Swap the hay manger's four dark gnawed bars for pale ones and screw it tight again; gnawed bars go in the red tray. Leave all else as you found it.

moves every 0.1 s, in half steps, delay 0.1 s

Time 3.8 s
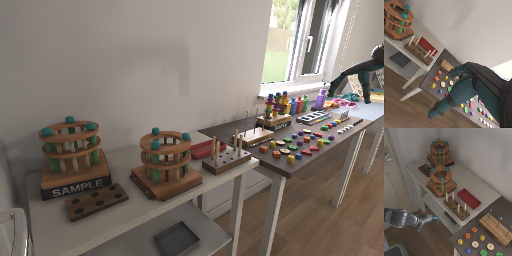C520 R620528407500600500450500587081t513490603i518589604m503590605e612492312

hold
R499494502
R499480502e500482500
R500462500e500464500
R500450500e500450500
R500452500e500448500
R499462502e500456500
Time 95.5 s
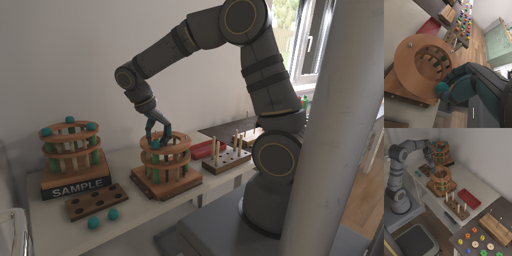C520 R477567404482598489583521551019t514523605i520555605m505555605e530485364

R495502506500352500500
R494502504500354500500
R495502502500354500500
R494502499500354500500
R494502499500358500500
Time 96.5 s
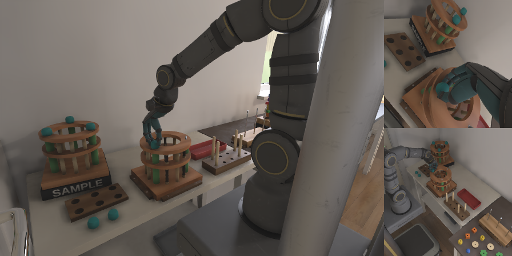C520 R476567405518598489418521553019t513523604i520555605m505555606e545480354

R500502496498366499500
R500502496497358501500
R501502494497354501500
R503502495497354501500
R504502495497354501500
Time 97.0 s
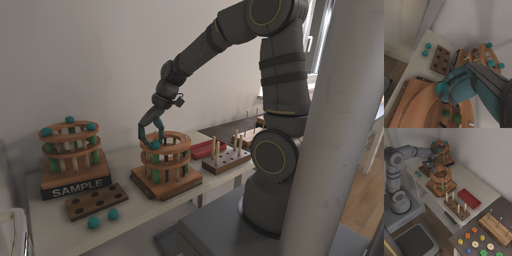C520 R476567404520598508408522468019t513523604i520555605m505555606e540482361

R506502496496354498500
R506502496496354498500
R507502499496354498500
R507502499498354499500
R508502502499354497500
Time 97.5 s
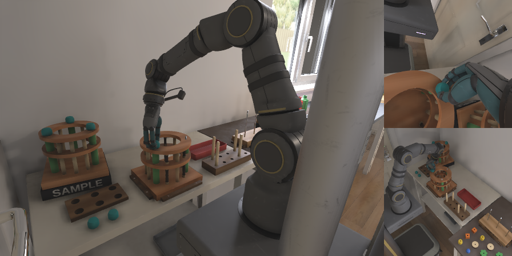C520 R476567404501598521494521403019t513523604i520555605m505555606e531488373

R507502503499356497500
R505502503499388497500
R504502502499434497500
hold
hold
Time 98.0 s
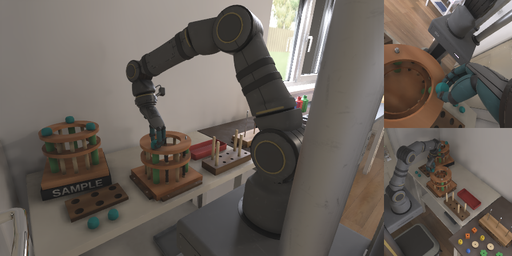C520 R476567404487598517559521422019t513523604i520555605m505555606e527490375

hold
R501500503500500500500t500518494
hold
hold
hold
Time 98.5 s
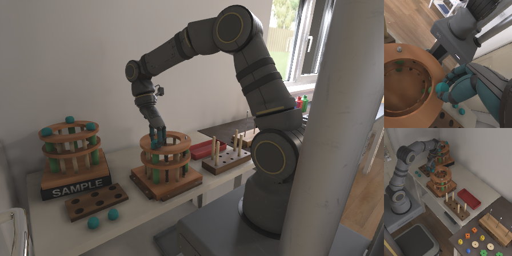C520 R476567404487598517560522423019t513523604i520555605m505555606e527490375

hold
R501500503500500500500
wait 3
Rt500511497i500494498m500494497
R502502501498502499500t500502500i500499500m500499500
R502502501498504499500t500499500i500501500m500501500
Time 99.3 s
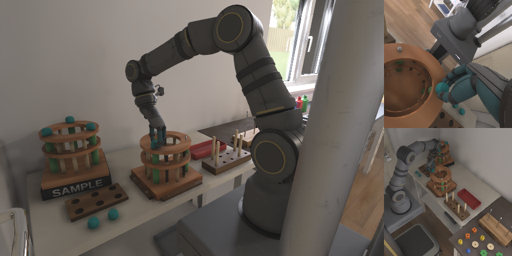C520 R476567404487598517560522423020t513523604i520555605m506556606e527490375

R502502501498506499500t500499500i499502500m500502500
R500502500500524500500t500499500i499502500m500502500
R498502499500566500500t500498500i500503500m500503500
R498500499500608500500t500496500i500505500m500504500
R497500501500636500500
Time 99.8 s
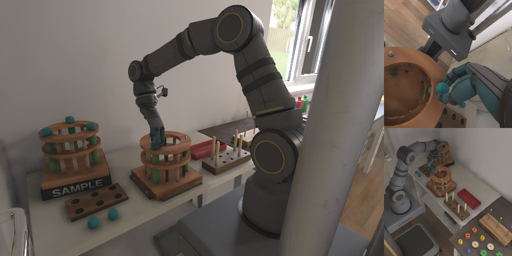C520 R476568404493598520533521408027t512519605i520559606m506559606e528489375

R495498502500646500500t501498500
R495498502499650502500t501500500i500500499
R496498503499650502500i500499500
R498498504499650502500t500501500
R497500505499648502500
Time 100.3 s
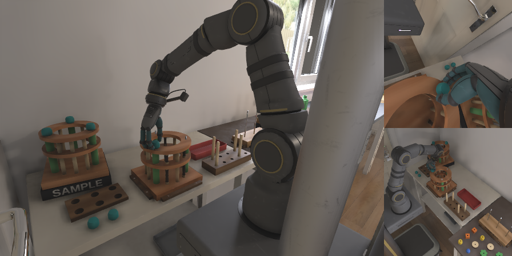C520 R476567404513598518442522422031t513518605i520561605m506561606e534485370

R497500505499648502500m500499500
R499500506499646502500
R499498506499644502500
R499498506499638502500
R499498506499630502500
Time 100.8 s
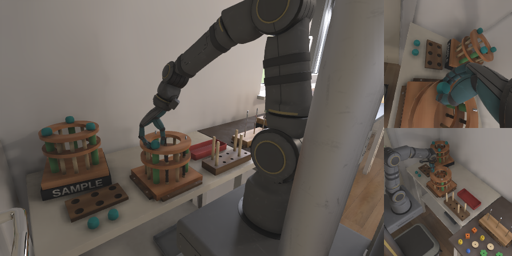C520 R476568404521598497403522514030t513518605i520561606m506560606e542481358

R500498504501624503500
R500498504501622503500
R503498504502624501500
R502498505500628500500
R504498506502636501500
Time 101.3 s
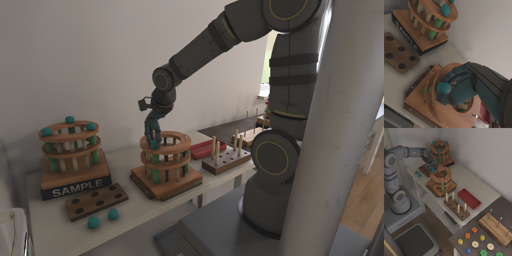C520 R476568404511598481452522585030t513518605i520561606m506560606e545480353

R504500506502644501500
R505498504502648501500
R505500503502650501500
R506500501502650501500
R505500498501650498500
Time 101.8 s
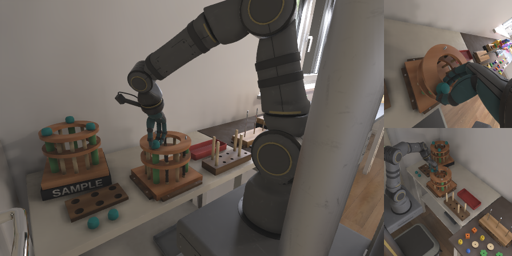C520 R476567405487598483559522578030t513518605i520561606m506560606e534483361

R504500497501650498500
R504500495500650500500
R503500495500650500500
R502500496500634500500
R501500498498590499500
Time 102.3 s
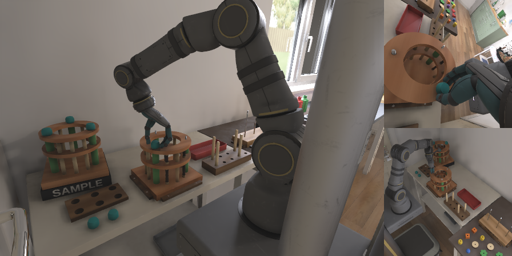C520 R477567404479598502597521494030t513518605i520561606m506560606e526487367

hold
R502498501500514500500
hold
hold
Rt500502500i500498500m500498500
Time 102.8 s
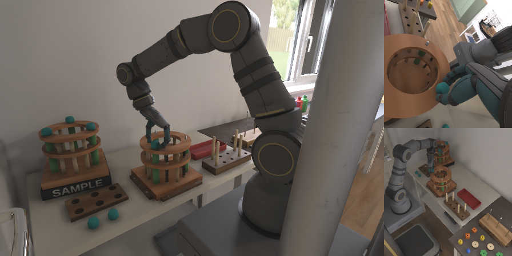C520 R477567404480598508592521466029t513518605i520560606m506560606e524489369

Rt500506500i500494500m500494500
R501500503500498500500
R501500503500496500500t500505500i500494500m500494500
R501500503500492500500t500503499i500498499m500498499
R501500503500460500500t501508498i500496499m500496498
R500500504500414500500t501514496i499495498m500494497
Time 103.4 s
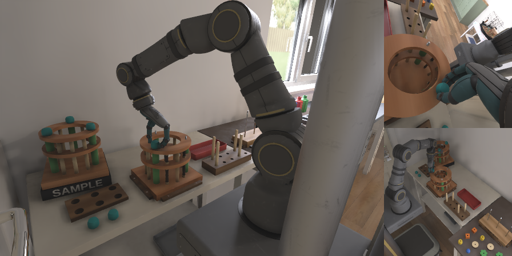C520 R477567404480598506594521472022t513521605i520556605m506557606e524489369

R499500506500376500500t501514496i499494498m500493497
R499500506500358500500t500510497i499497499m500495498
R499500506500352500500
R497500505501350498500
R498498504501350498500t499510497
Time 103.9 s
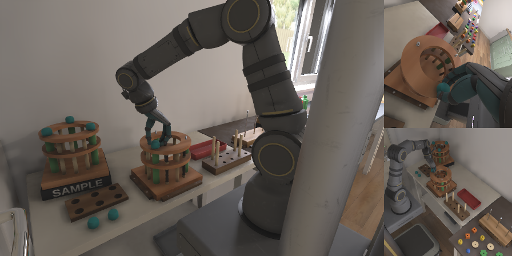C520 R476567405482598488581522554020t514522604i520555605m506556605e529485364

R496498503501352498500i500496499
R496500503500352500500t499512497m500494498
R497500501500352500500t499513497i500495499
R497500501500356500500i499495499
R498500499500364500500t498513497m499493498
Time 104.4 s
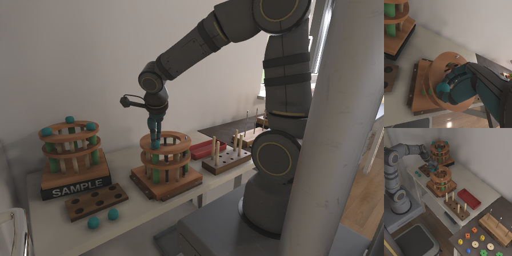C520 R476567404505598479479521595020t514523604i520555605m506556605e543480354

R498500499500372500500
R498500499500378500500
R498500499500380500500
R500500500499376502500
R500500500497368501500
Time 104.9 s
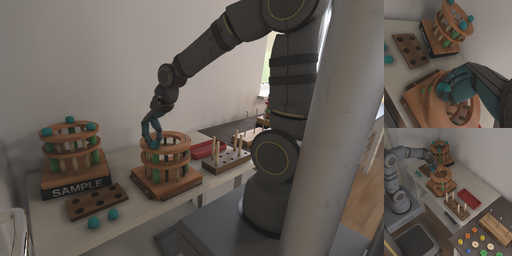C520 R476567404519598490416522549020t514524604i520556605m505556605e545480354

R500500500497360501500
R501500498497354501500
R501500498497352501500t497511496i499494498
R501500498497350501500
R503500499497350501500
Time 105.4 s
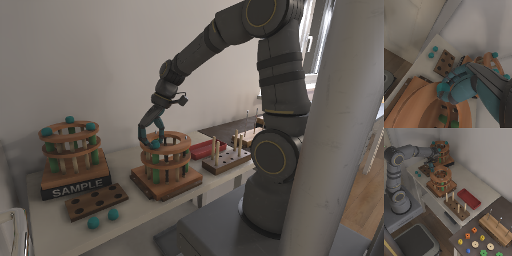C520 R476567404518598513420522444020t514524604i520555605m505556605e537483365

R503500499496350500500
R504500500496350498500
R504500502496350498500
R504500502498352499500
R504500502498352499500
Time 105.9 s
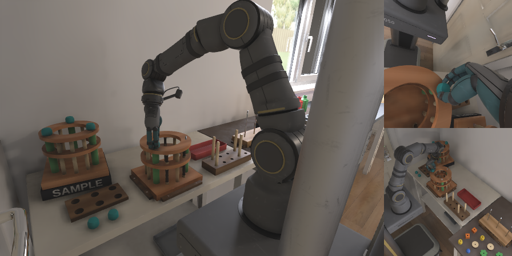C520 R477567404496598521514521403020t513523604i520555605m505556605e529488374

R504500502499386497500
R502500501499432497500
R500500500
hold
hold
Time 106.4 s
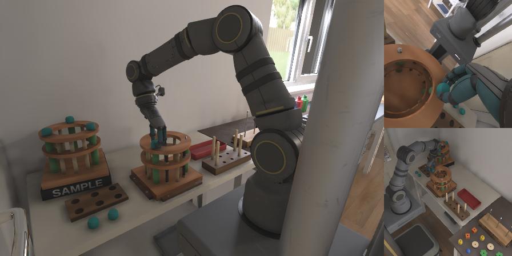C520 R477567404487598517560521423020t513523604i520555605m505556605e526490375

Rt498511497i500496499
Rt499505499i500498500m500497499
R500500500500502500500t500499500i500501500m500501500
R500500500500504500500t500499500
R500500500500506500500t500499500i500502500m500502500
R498500499500540500500t500498500i500503500m500503500
R498500499500586500500
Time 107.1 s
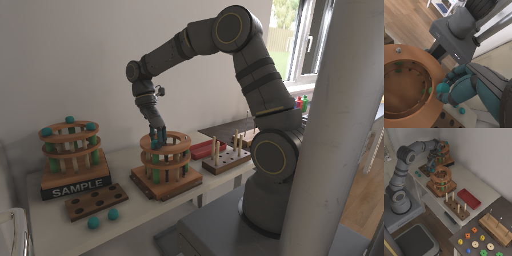C520 R477567404488598517558521421024t513521604i520556605m505557605e526490375

R496498498500624500500t499498500
R496498500499642502500
R495498502499646502500m500501500
R496500503499648502500i500501500
R496500503499648502500
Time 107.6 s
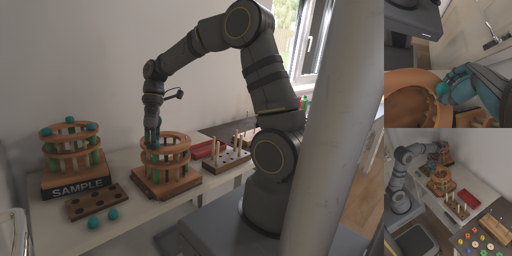C520 R476567404506598521473521406028t513519604i520559605m505560605e531487373

R497498505499650502500i500502500
R497498505499650502500
R499498506499650502500
R499500506499646502500
R501498507499640502500m501500500
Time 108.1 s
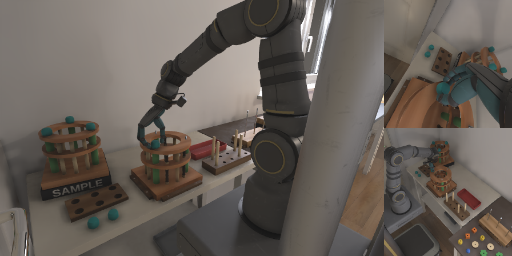C520 R476567404521598502403521492029t513518604i520561605m505560605e541481359

R499498506499634502500
R500498504499628502500
R500498504499624502500
R500498504501622503500
R502500505502624501500
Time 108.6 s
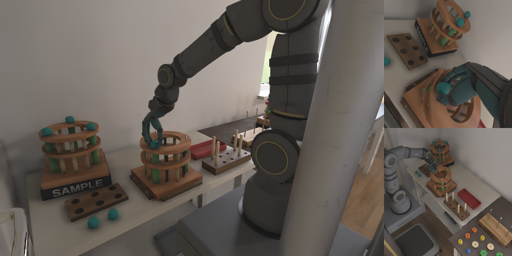C520 R476567404515598485430522568030t513518604i520561605m506560605e545480354

R502500505502630501500
R504498506502638501500
R505498504502646501500
R505498503502650501500
R506500501502652501500
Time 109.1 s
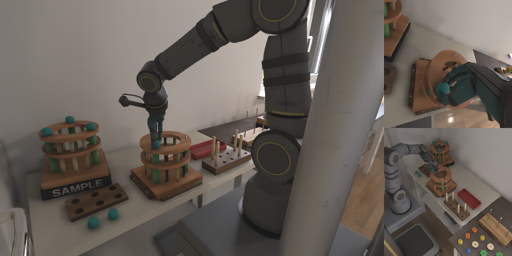C520 R476567405494598479528521594030t513518604i520561605m506560605e538481358

R504500500500650500500
R505500498500650500500
R504500497500650500500
R504500495501650498500
R502500496498648499500
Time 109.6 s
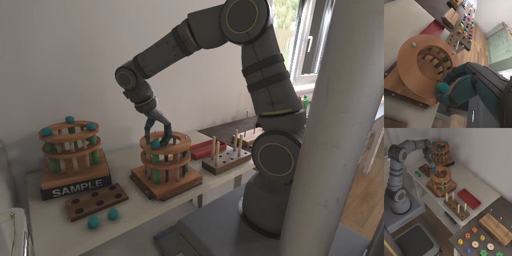C520 R476567404479598494594522527030t513518604i520561605m506560605e529485365

R501500498498618499500
R500500500498570499500
hold
R502498501
R502498501
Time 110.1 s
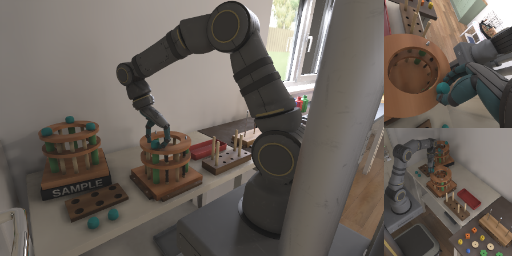C520 R477567404481598507592521466030t513518604i520561605m506560605e523489370

hold
Rt500503500i500498500m500496500
Rt500504500i500496500m500494500
R501500503502498501500t500504500
R501500503502496501500t500499500i500496500
R501500503500482500500i500496500m500500499
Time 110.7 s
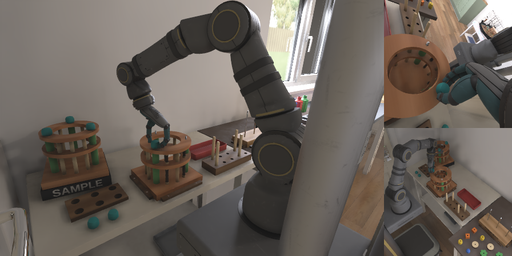C520 R477567404480598507592521467024t513520604i520557605m506557606e524489369

R501500503500442500500i500496500
R500500504500398500500t500503500i499500500m500497499
R500500504500366500500t501508499i499499500m499495499
R497498505500354500500t501511498i499497499m499493499
R497498505501352498500m500495499
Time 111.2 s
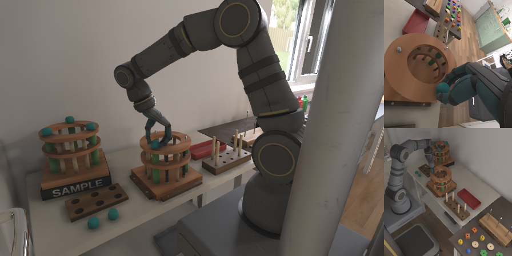C520 R477567404480598493592521533022t513521604i519556605m505555605e528486365

R497498507501352498500m500495498
R496500505501352498500t500510497i500495498m500494497
R496500505500350500500t500511497m500493497
R495500502500350500500t500512497
R496498500500352500500
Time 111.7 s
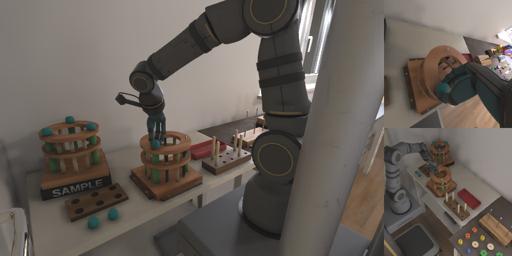C520 R476567405495598479523521595021t513522604i520555605m505555605e537482358

R496498500500360500500t499512497i499495499
R496498498502368501500
R496500498502374501500
R498500499502378501500
R499500497500378500500
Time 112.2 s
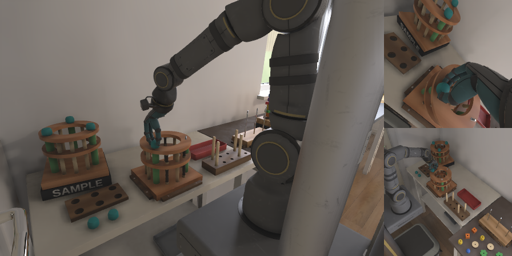C520 R476567404516598486427521565021t512522604i520556605m505556605e545480354

R499500497500372500500
R499500497498364499500
R502500496498356499500
R502500496497352501500
R504500497497350501500
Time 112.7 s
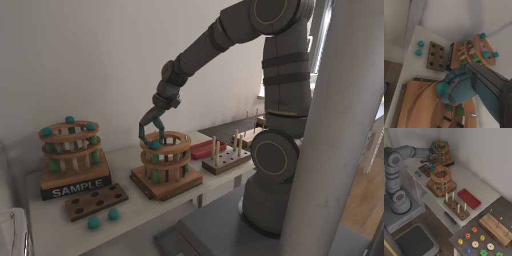C520 R476567404521598504404522485021t513523604i520556605m505556605e542481359

R504500497497350501500
R505500498498350499500
R505500498498350499500
R507500499498350499500
R506500501500350500500
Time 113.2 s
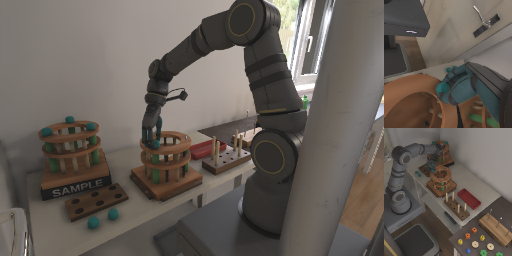C520 R476567404506598520469521407021t512522604i520555605m505556605e533486371

R507500503500350500500
R505500503500362500500t500509498i500496499
R503500504501406498500t500510498i500495499m500492497
R501500503501452498500t500509498i500496499
Rt500508498i499497499m500494498
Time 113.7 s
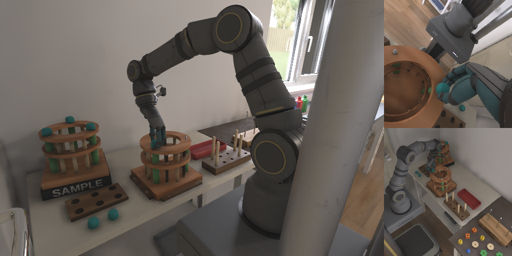C520 R477567404488598517557521420021t512522604i520555605m505556605e527490375

R501500503500496500500t500507498
hold
Rt500509498m500493497
Rt500510498i500496499
Rt500505499i500498500m500497499
R502498501500502500500t500499500i500501500m500500501
R502500501500504500500m500501500
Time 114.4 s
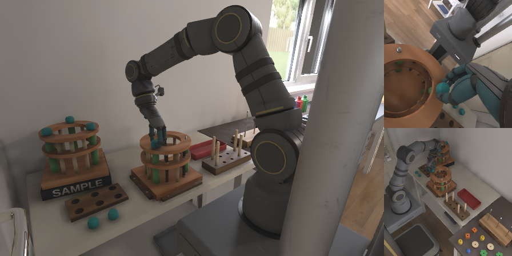C520 R477567404487598517560521423021t512522604i520556605m505556605e526490375

R502500501500506500500t500498500i500502500m500502500
R499500502500534500500t500498500i500502500m500503500
R498500499500580500500t500498500i500503500m500503500
R496500498500620500500t500498500i500501500
R496498500499642502500i500501500m500502500
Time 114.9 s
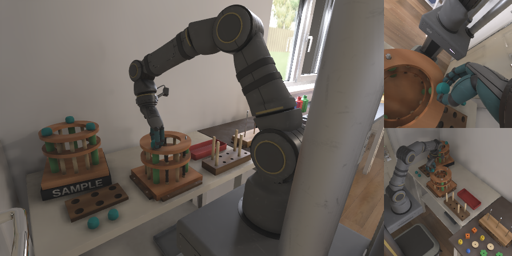C520 R476567404493598520536521409027t512519604i520558605m505559606e527490375

R495498502499648502500t501500500i500501500
R496498503499648502500t501500500
R496500503500648500500i500502500
R496500503500648500500
R497498505499650502500
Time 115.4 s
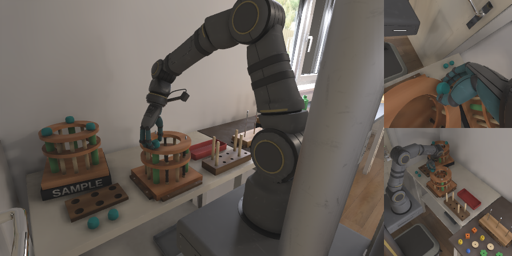C520 R476567404516598515429522433030t512518604i520560605m505560606e536484367

R499498506499650502500
R499498506499646502500
R499500506499642502500
R499498506501636503500
R500498504501628503500
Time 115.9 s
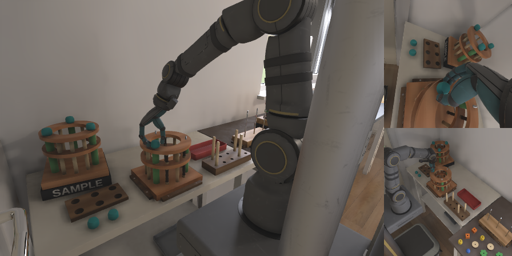C520 R476567404521598496404522520030t512518604i520561605m505561606e542481358

R500498504501622503500
R500498504499622502500
R502498505499624502500
R502498505502630501500
R504498506502638501500
